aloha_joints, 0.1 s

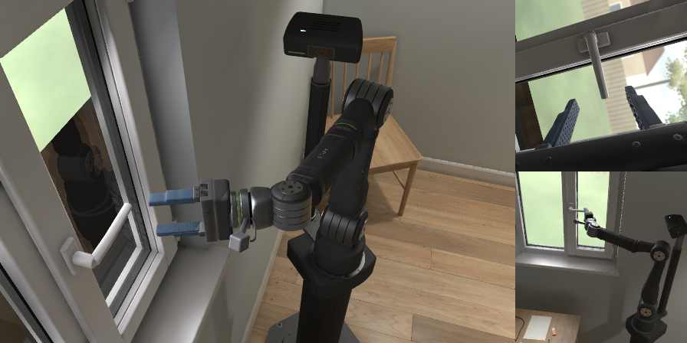R joints 58 3 76 -82 56 -13, 140 -538 1485, -39 -92 -1, 0 -1 100, 70. Camera 681 -641 2113, -62 34 -71, 48 88 0
[1.012, 0.059, 1.324, -1.436, 0.977, -0.234, 0.64]

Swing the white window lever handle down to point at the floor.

[1.011, 0.060, 1.327, -1.450, 0.976, -0.222, 0.41]
